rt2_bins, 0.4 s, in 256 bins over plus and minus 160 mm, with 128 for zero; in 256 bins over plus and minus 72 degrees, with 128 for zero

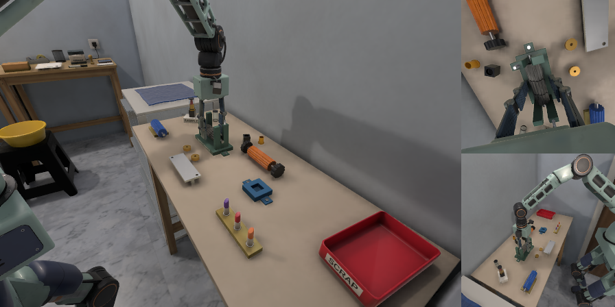R 598 11 52, 0 0 -100, -93 37 0, 54. Base. Camera 94 -440 388, 68 50 -54, 60 -80 1

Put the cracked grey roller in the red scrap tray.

0 128 128 128 128 128 128 214 128 128 128
